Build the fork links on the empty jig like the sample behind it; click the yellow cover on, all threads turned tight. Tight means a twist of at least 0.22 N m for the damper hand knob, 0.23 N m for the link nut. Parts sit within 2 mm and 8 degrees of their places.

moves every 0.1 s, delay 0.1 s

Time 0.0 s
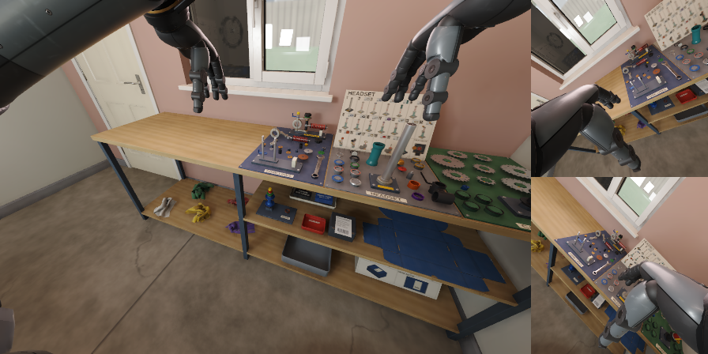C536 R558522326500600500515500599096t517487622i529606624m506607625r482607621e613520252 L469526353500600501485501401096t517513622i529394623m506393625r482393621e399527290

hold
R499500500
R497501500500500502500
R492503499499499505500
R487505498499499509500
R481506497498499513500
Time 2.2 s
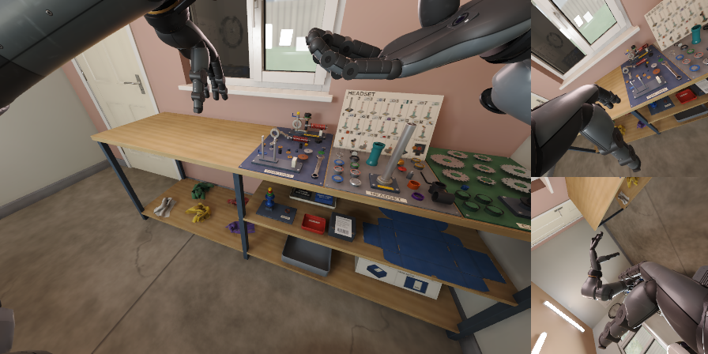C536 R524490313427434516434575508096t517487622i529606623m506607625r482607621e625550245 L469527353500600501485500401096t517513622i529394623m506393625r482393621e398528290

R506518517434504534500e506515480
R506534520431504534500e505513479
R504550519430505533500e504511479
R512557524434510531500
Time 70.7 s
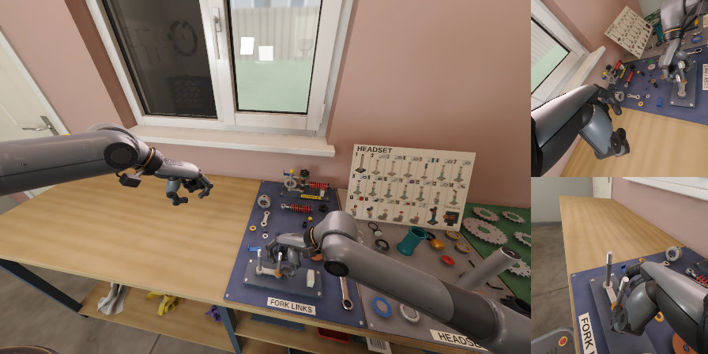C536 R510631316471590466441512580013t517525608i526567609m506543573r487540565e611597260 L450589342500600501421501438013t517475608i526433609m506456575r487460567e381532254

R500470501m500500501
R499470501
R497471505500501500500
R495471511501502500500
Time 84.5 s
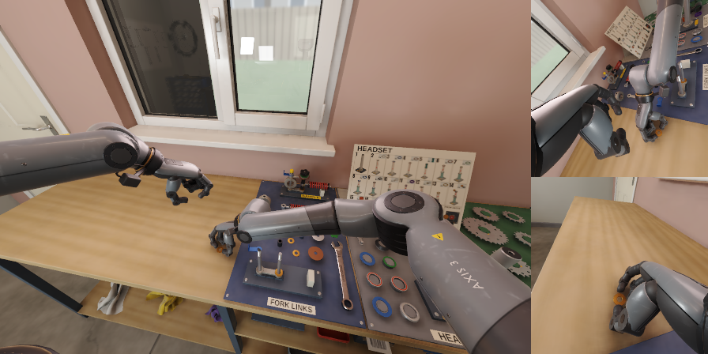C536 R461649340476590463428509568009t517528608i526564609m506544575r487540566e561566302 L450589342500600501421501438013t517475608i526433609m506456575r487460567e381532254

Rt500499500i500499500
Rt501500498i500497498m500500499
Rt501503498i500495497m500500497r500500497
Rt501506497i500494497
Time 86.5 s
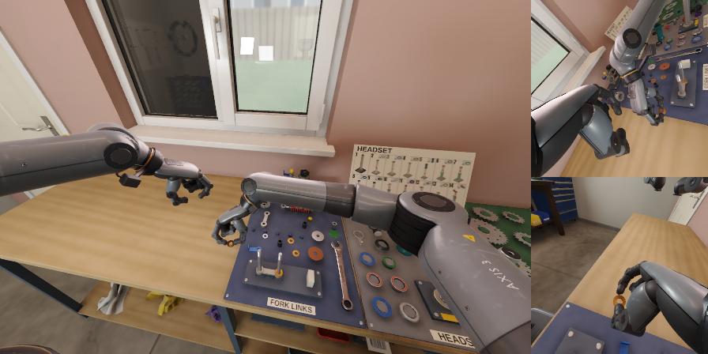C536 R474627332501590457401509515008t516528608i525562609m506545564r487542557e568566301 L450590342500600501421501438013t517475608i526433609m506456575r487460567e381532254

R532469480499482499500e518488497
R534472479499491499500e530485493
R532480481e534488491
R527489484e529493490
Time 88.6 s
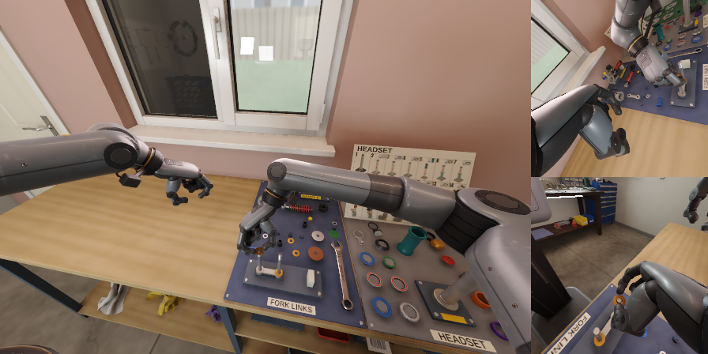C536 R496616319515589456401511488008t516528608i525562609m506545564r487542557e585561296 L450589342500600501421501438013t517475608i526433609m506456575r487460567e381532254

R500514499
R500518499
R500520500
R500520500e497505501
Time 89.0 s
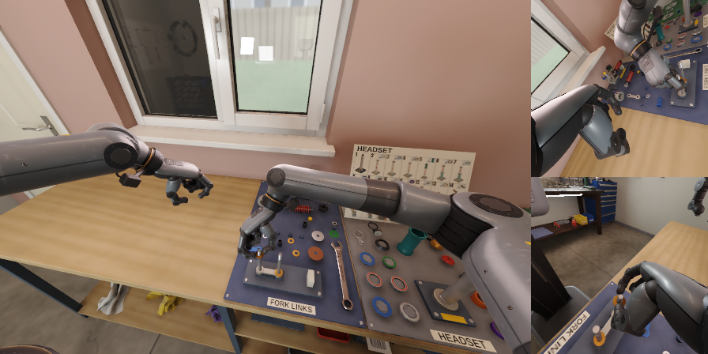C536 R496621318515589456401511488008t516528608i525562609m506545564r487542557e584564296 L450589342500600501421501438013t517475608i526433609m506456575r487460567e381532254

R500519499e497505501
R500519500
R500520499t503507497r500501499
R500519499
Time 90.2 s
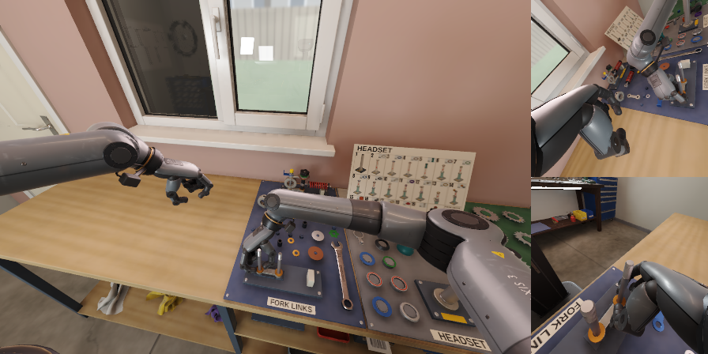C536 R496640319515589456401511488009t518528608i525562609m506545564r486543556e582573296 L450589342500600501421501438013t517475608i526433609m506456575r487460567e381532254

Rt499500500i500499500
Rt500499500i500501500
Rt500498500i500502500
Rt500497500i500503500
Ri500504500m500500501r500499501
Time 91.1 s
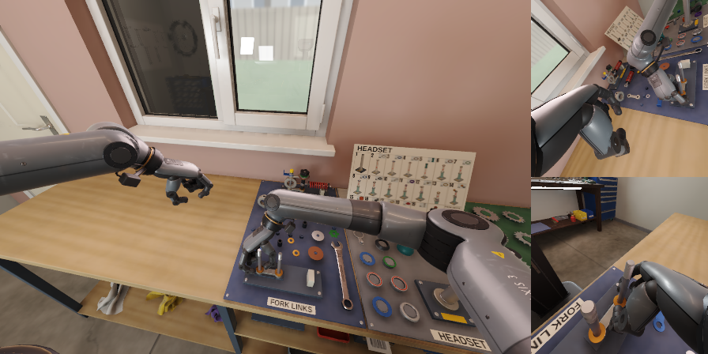C536 R496639318515589456401511488013t517525608i526566609m506543570r487542561e582572296 L450589342500600501421501438013t517475608i526433609m506456575r487460567e381532254

R500476500m500501504r500499505e503487501
R500472500r500499504e502483502
R500470500
R500469500m500500501
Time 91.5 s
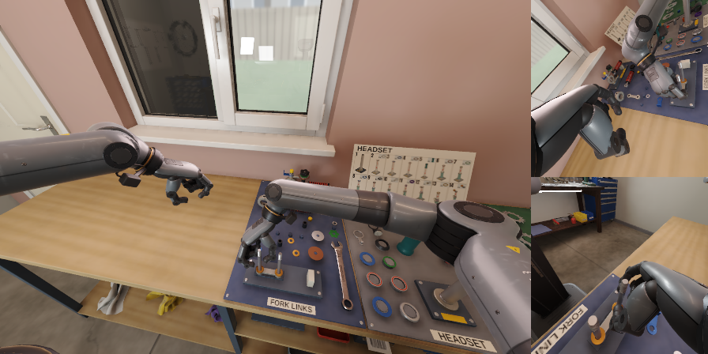C536 R496628318515589456401511488013t517526608i526566609m506544574r487541566e583566296 L450589342500600500421501438013t517475608i526433609m506456575r487460567e381532254

R501468501
R502468503500501500500
R505468506501503500500
R511471511501505500500e509483497
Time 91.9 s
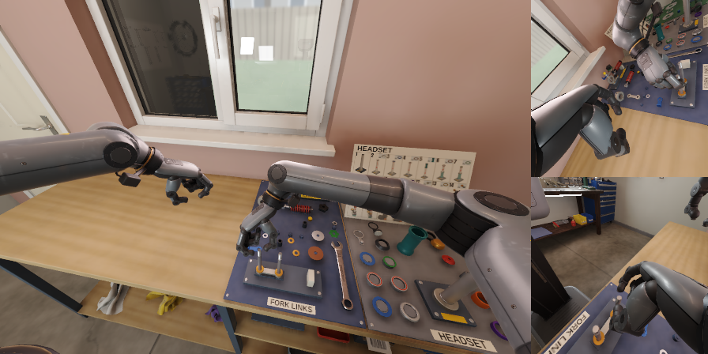C536 R496616319515589457401511489013t517526608i526566609m506544575r487540566e585562296 L450589342500600501421501438013t517475608i526433609m506456575r487460567e381532254

R518479519501506501500t500501500i500499500
R525490527501508501500
R531502532502510500500
R534511535503513500500
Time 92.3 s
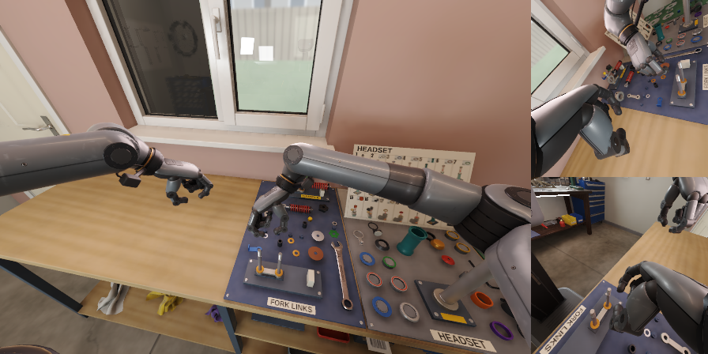C536 R504609328509590457400510500012t518527608i526566609m506544575r487540566e590558294 L450589342500600501421501438013t517475608i526433609m506456575r487460567e381532254

R534518535503514500500e513504493
R533523534503514500500e510504494
R532525533504514500500
R532527533504514500500
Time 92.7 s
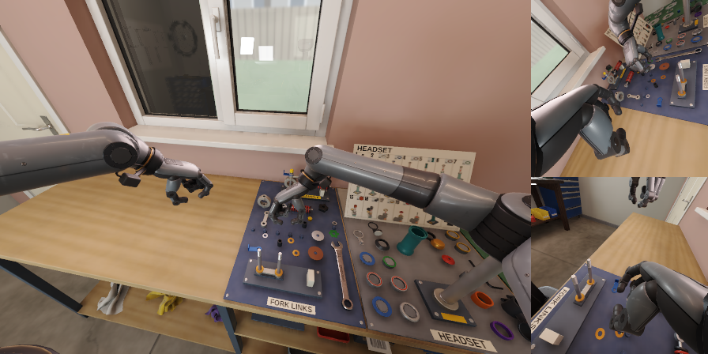C536 R518616343500592460402509520011t518527608i526565609m506544575r487540566e595559291 L450589342500600501421501438013t517475608i526433609m506456575r487460567e381532254

R531529532503513499500
R529531530503511499500
R526531528503509499500
R524529525502506500500
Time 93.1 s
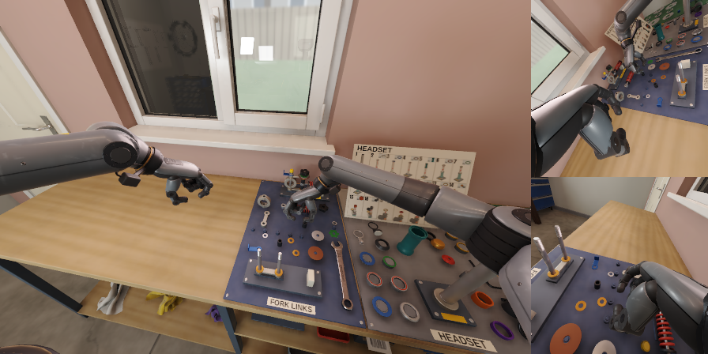C536 R531629357494593465408508538011t518527608i526565609m506544575r487540566e596565290 L450589342500600501421501438013t517475608i526433609m506456575r487460567e381532254

R518525519501503500500
R512521512
R506514506
R502506502
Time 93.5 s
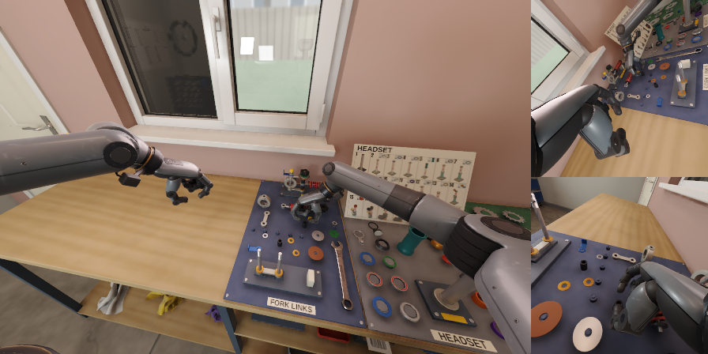C536 R538640365492594466410508542011t518527608i526565609m506544575r487540566e591572292 L450589342500600501421501438013t517475608i526433609m506456575r487460567e381532254

Re499496501
R500499500
hold
hold
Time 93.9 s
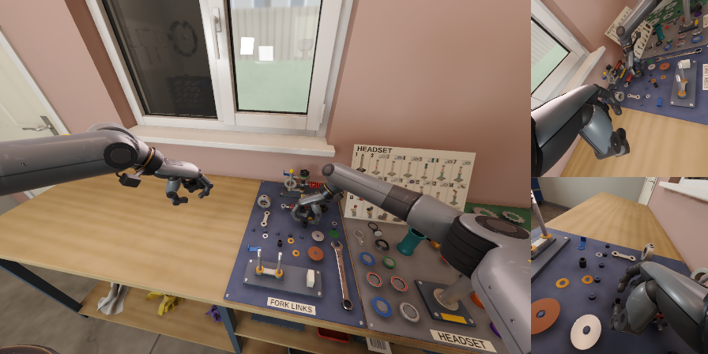C536 R538640365493594466410508542011t518527608i526565609m506544575r487540566e590572292 L450589342500600501421501438013t517475608i526433609m506456575r487460567e381532254

R501503500500501500500
R501506500501501500500
R501508499
R500507500
R500506500
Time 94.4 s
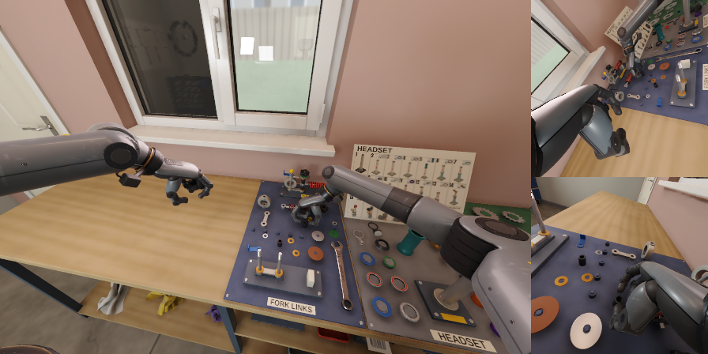C536 R539642365492594467410508543011t518527608i526565609m506544575r487540566e591573292 L450589342500600501421501438013t517475608i526433609m506456575r487460567e381532254

R500504500
hold
hold
Rt500502500i500497500
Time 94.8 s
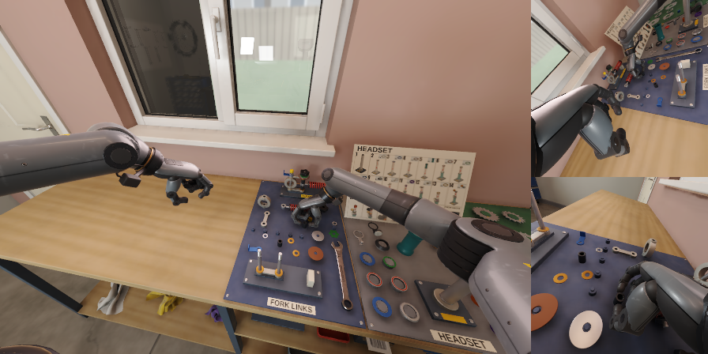C536 R539644365492594467410508543011t518527608i526565609m506544575r487540566e590574292 L450589342500600501421501438013t517475608i526433609m506456575r487460567e381532254

R500500500t500504500i500495500
Ri500495500
Rt500503500i500495500
Rt500502500i500495500
Rt500498499i500499499
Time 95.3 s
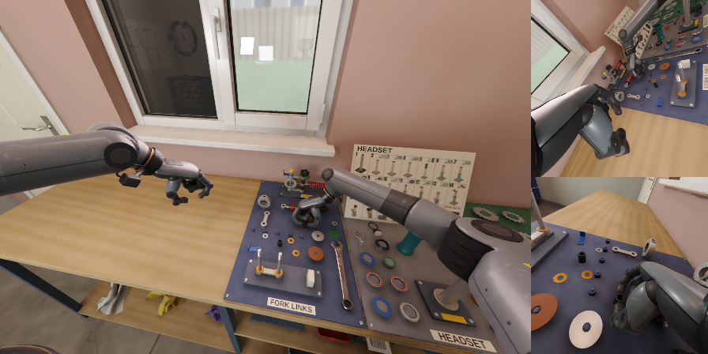C536 R539644365492594467410508543006t518530608i525561609m506544575r487540566e590574292 L450589342500600501421501438013t517475608i526433609m506456575r487460567e381532254

Rt500501498i500498498m500500498r500500499
Rt501503498i500497497m500500497r500500497
hold
Rt501504499i500496499m500500497r500500497
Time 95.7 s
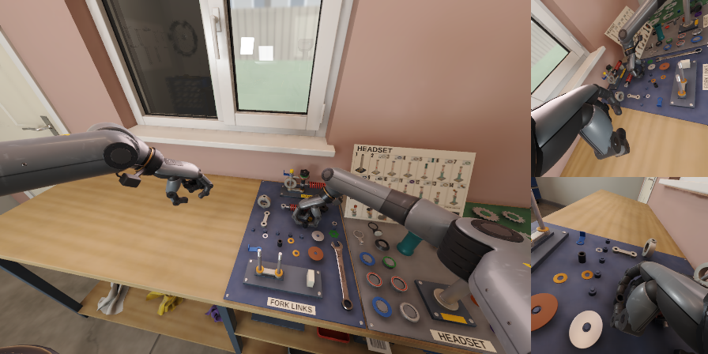C536 R539644365492594467410508543005t518530607i525559608m506544573r487540564e590574292 L450589342500600501421501438013t517475608i526433609m506456575r487460567e381532254

Rt500504499m500500497r500500497
Rm500500497
Rt500505499i499495498m500500497r500500497
R500498500m500500497r500500497
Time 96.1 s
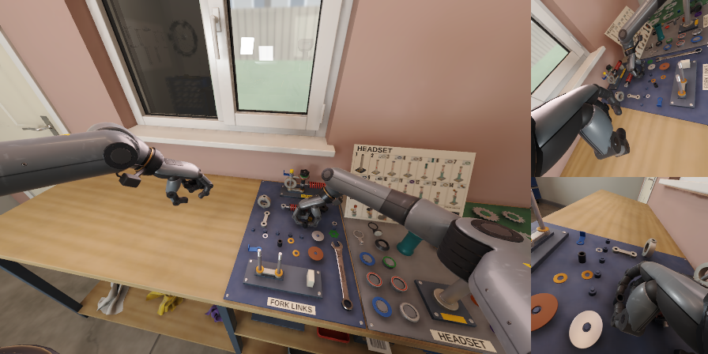C536 R539644365492594467410508543004t517530607i525559609m506544570r487541561e590574292 L450589342500600501421501438013t517475608i526433609m506456575r487460567e381532254

R500489499
R498478497500501500500m500500497r500501498
R494467491500503500500
R489461482500505500500e526475486
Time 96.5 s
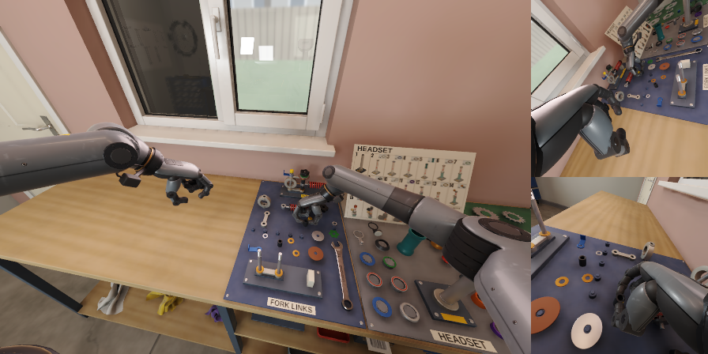C536 R538640364492594467410508543004t517531607i525558609m506544567r487541558e592572291 L450589342500600500421501438013t517475608i526433609m506456575r487460567e381532254

R485461473500507500500m500501498r500501499e530471481
R481465467500509500500e528472480
R479470463499510500500e524474479
R477473461499510500500e521475478
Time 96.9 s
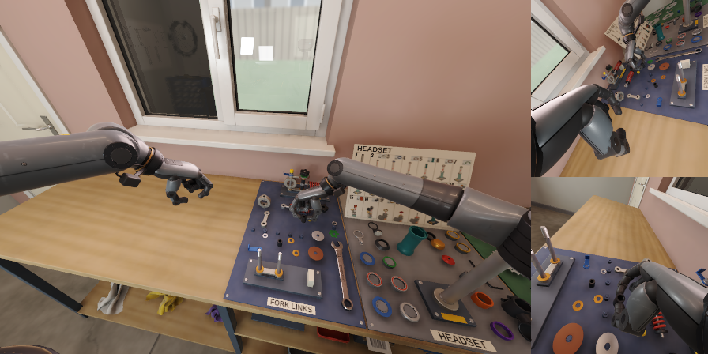C536 R531622352489594469416508554004t517531607i525558609m506545564r487542557e606557282 L450589342500600500421501438013t517475608i526433609m506456575r487460567e381532254

R476476459500509501500e517477480
R475479458500509501500e514479481
R474482457499509500500e510481484
R474486457499508500500e507483487
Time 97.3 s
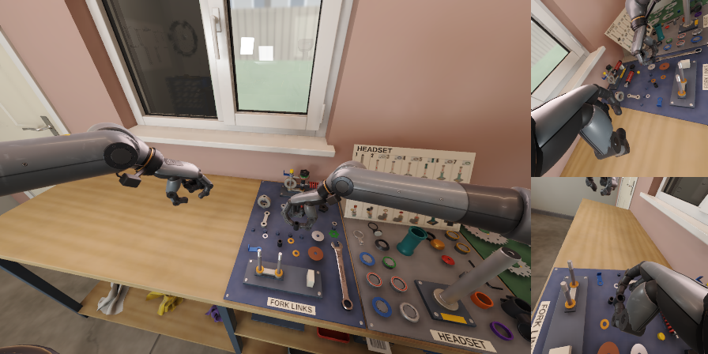C536 R522614337485594471424508564004t517531607i525558609m506545564r487542557e611550275 L450589342500600500421500438013t517475608i526433609m506456575r487460567e381532254

R477491461499506501500e505488490
R480496467
R486502476499501500500
R491506485
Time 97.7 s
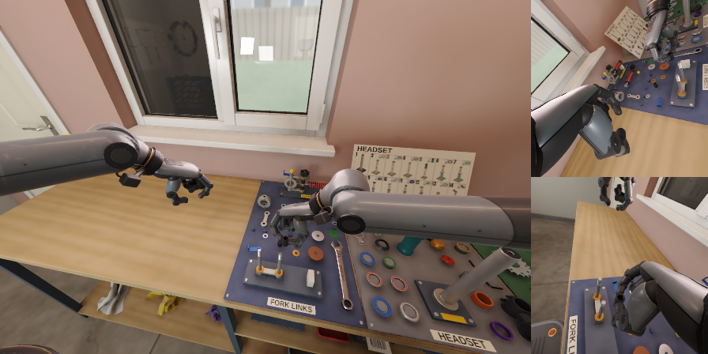C536 R512610321482594471430508571004t517531607i525558609m506545564r487542557e614545271 L450589342500600501421501438013t517475608i526433609m506456575r487460567e381532254

R496505493
R499502498
hold
hold
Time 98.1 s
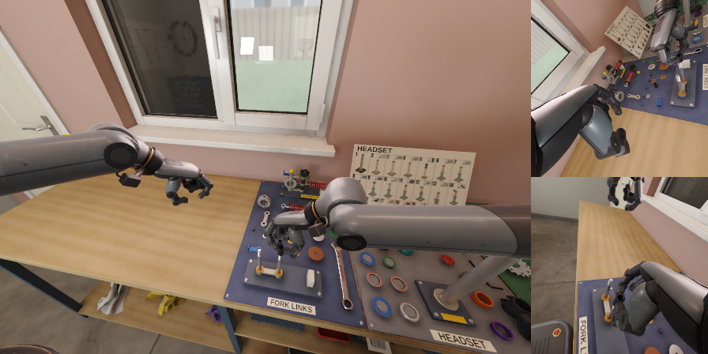C536 R510611316482594471430509571004t517531607i525558609m506545564r487542557e613546271 L450589342500600501421501438013t517475608i526433609m506456575r487460567e381532254

R500501500501500501500
R500502501503500503500
R501503500504500503500
R501504500
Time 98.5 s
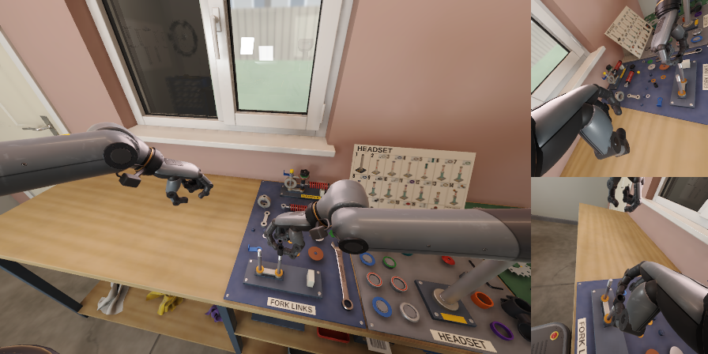C536 R510612317479594474430504571004t517531607i525558609m506545564r487542557e615547270 L450589342500600501421501438013t517475608i526433609m506456575r487460567e381532254

R500504500
R499505500
R500504500
hold
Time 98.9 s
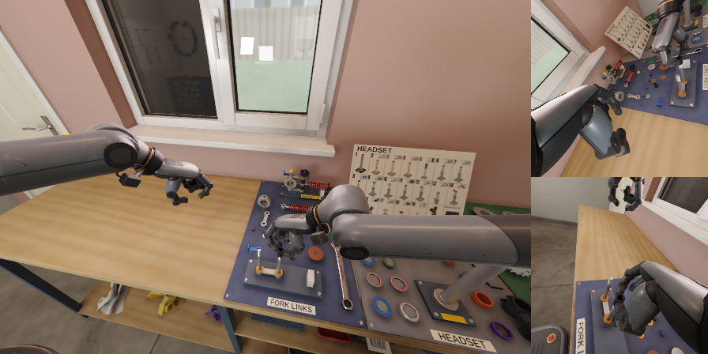C536 R510614317479594475430504571004t517531607i525558609m506545564r487542557e615548270 L450589342500600501421501438013t517475608i526433609m506456575r487460567e381532254

hold
Rt502504499r500501499
hold
R500504500
R500511500
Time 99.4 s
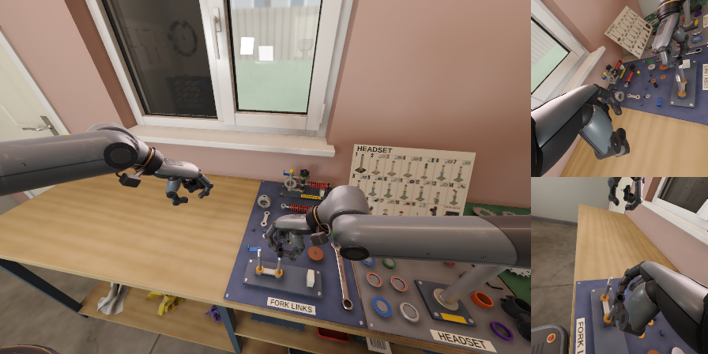C536 R510614317479594475430504571005t517531607i525558609m506545564r486543556e615548270 L450589342500600501421501438013t517475608i526433609m506456575r487460567e381532254

R500516499
R499518499
R499519499
R500519499e499508503
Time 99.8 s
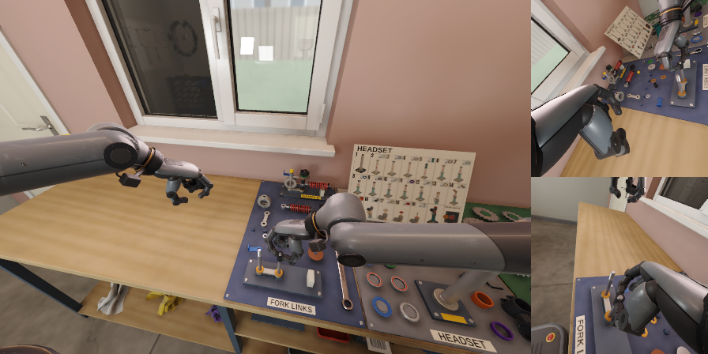C536 R510621317479594475430504571005t517531607i525558609m506545564r486543556e614553271 L450589342500600501421501438013t517475608i526433609m506456575r487460567e381532254

R500518499
R500518499
R500519499
R500519499
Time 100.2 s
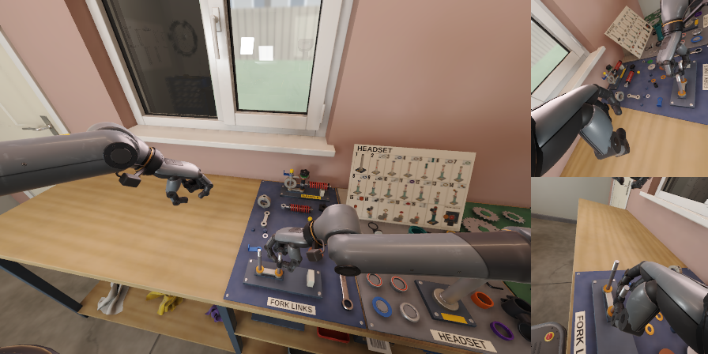C536 R510628317479594475430504571005t517531607i525558609m506545564r486543556e614555272 L450589342500600501421501438013t517475608i526433609m506456575r487460567e381532254

R500518499
R499517499
R499512499
R500505499
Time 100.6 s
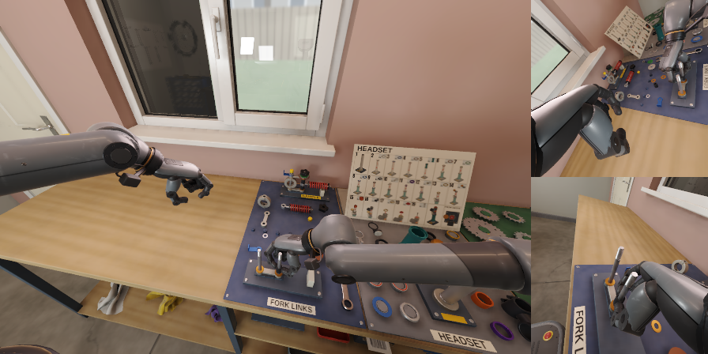C536 R510636317479594474430504571005t517531607i525558609m506545564r486543556e613561273 L450589342500600501421501438013t517475608i526433609m506456575r487460567e381532254

R500501499
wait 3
Rt501502500i500497499
Rt500499500i500499500
Ri500501500
Rt500498500i500502500
Rt500498500i500503500
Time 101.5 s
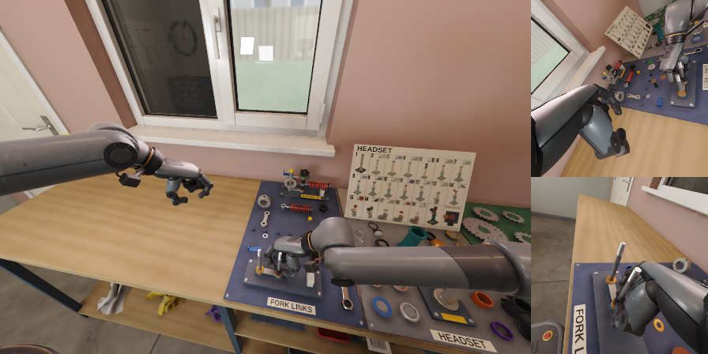C536 R510637317479594475430504571006t517529607i525559609m506545564r486543556e613562273 L450589342500600501421501438013t517475608i526433609m506456575r487460567e381532254

Rt500496501i500504500
Rt500496500i500504500m500500501r500500501
Rt500499500i500504500m500499505r500499505
Rm500498507
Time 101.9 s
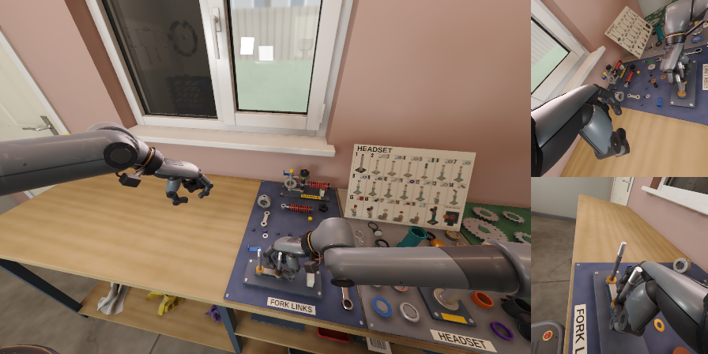C536 R510637317479594475430504571012t517525608i525564609m506545564r486543557e613562273 L450589342500600501421501438013t517475608i526433609m506456575r487460567e381532254

Rm500499508r500499505
R500495500t500501500m500500506r500499505
R500487500r500499505
R500479500m500500502r500499504
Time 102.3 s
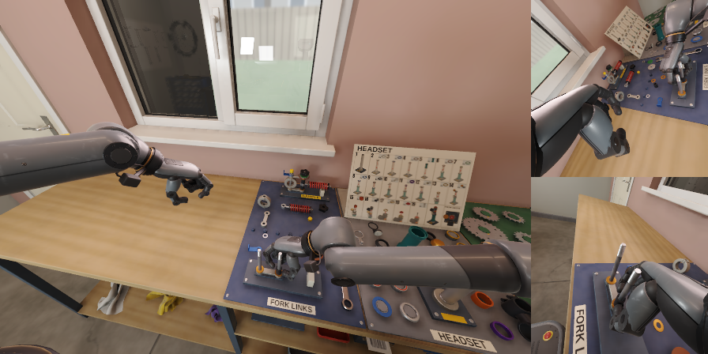C536 R510636316479594475430504571012t517526608i526566609m506544573r487541563e613562273 L450589342500600501421501438013t517475608i526433609m506456575r487460567e381532254

R500474500r500499502
R500472500m500500501r500499501e501479497
R500471501e499478498
R500471501500501499500
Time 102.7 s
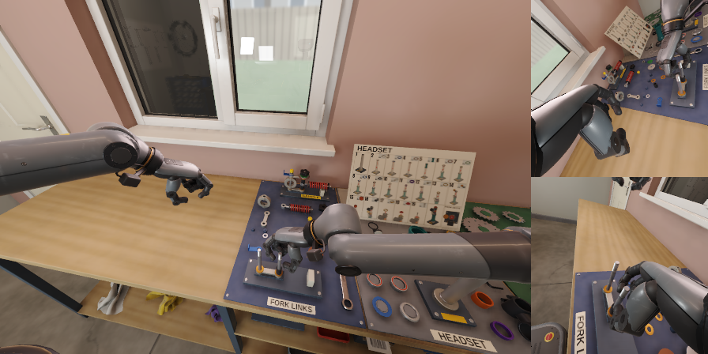C536 R510625317479594475430503571011t517527608i526566609m506544574r487540566e614555272 L450589342500600501421501438013t517475608i526433609m506456575r487460567e381532254

R500471502
R499473509500502500500
R497475520501505500500
R495482533501510499500t500497500i500503500
